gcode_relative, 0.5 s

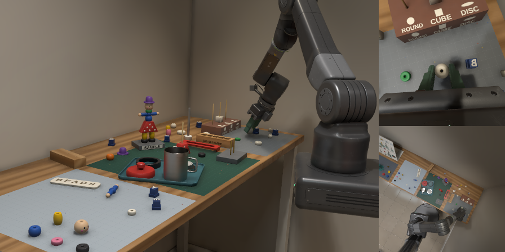R 345 -566 34, 43 -25 -87, -50 -87 0, 28. Base. Camera 222 1256 458, 20 -95 -23, -98 -21 4

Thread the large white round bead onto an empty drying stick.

G91 G1 X23.1 Y-1.5 Z98.9 A0.1 B0.0 C2.8 S25.3
